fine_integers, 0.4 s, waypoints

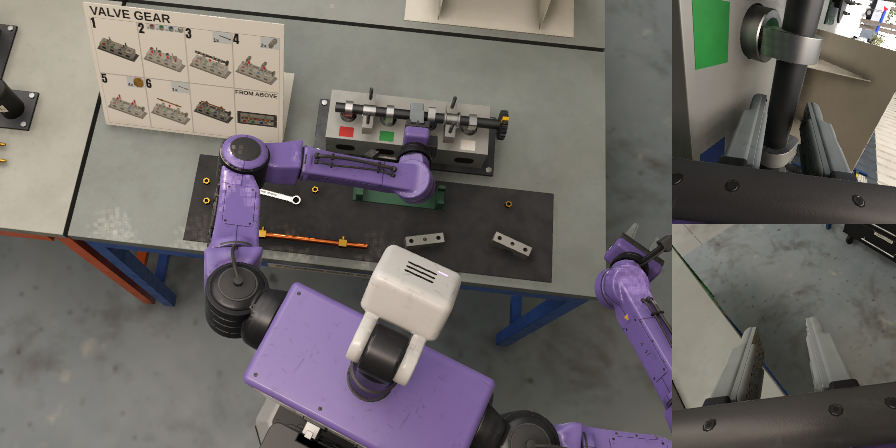R 593 -377 114, 80 -18 -58, -21 -98 1, 39. L 634 156 116, 86 32 -41, 38 15 91, 32. Base. Camera -54 6 1448, 28 14 -95, 45 -89 0
59279,-37736,11403,26866,-2821,13899,3924,63421,15586,11607,12600,18191,11782,3169,0,0,0

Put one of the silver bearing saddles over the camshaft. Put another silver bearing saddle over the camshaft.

56255,-31026,10919,28904,5576,14218,3924,59417,13908,12605,13803,16813,12123,3662,-1,0,0
